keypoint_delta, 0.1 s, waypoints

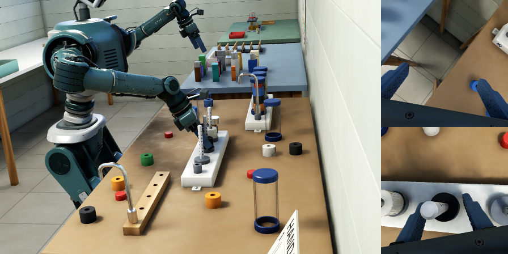R 9 520 1493, 51 86 4, 8 0 -100, 57. L 15 354 2290, 40 91 11, 26 0 -96, 110. Base. Camera 588, -2 30 95, 100 8 0

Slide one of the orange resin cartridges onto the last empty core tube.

R492488499500500500500500500 L500500500500500500501501500 B500500500
